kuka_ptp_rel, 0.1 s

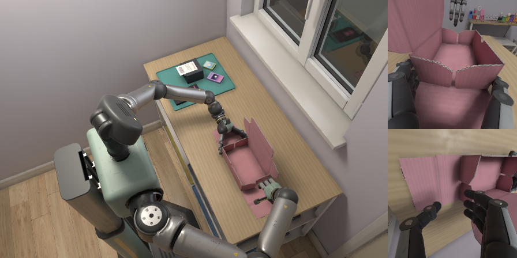R joints 84 52 -98 95 -55 12 43, 573 -191 853, 10 47 -88, -4 88 47, 45, tips 0 -32 145, 23 31 146, 0 30 147, -23 31 147. L joints 49 42 -71 65 -43 48 111, 571 117 792, 4 -96 -29, -100 -4 -3, 126, tips 0 85 139, 23 -79 144, 0 -77 145, -23 -77 144. Torso joints 702. Base. Camera 140 -598 2202, 16 53 -83, 92 -39 -7

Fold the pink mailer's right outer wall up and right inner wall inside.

R: PTP_REL {A1 -1.60, A2 0.32, A3 -2.53, A4 -6.82, A5 3.68, A6 10.59, A7 -4.15}
R: GRIP(45.1)
